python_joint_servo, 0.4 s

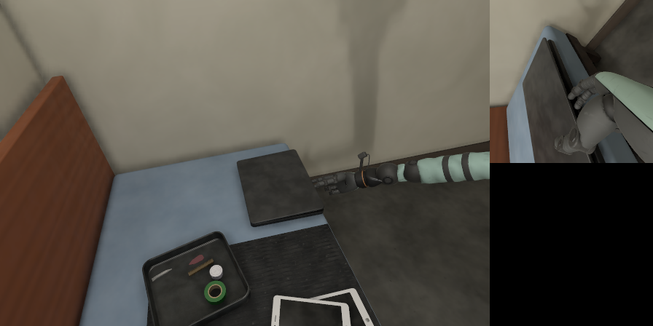R joints 11 -22 89 -14 -6 120, 389 21 52, 83 56 -7, 36 -62 -70, 63, tips 15 8 125, 25 92 125, 5 81 124, -11 40 66, -27 38 60. Torso joints 15. Base. Camera 246 802 828, 38 -66 -65, -90 -42 -9
arm.servo_j([0.192, -0.390, 1.556, -0.241, -0.103, 2.090])
arm.gripper.move(0.063)
arm.move_thumb(0.015, 0.008, 0.125)
arm.move_index(0.025, 0.092, 0.125)
arm.move_middle(0.005, 0.081, 0.124)
arm.move_ring(-0.011, 0.040, 0.066)
arm.move_little(-0.027, 0.038, 0.060)
torso.move(0.015)
base.move(0.000, 0.000, 0.000)

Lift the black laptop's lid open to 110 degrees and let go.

arm.servo_j([-0.151, -0.365, 1.397, 0.173, 0.214, 2.021])
arm.gripper.move(0.059)
arm.move_thumb(0.014, 0.008, 0.125)
arm.move_index(0.023, 0.072, 0.124)
arm.move_middle(0.005, 0.092, 0.127)
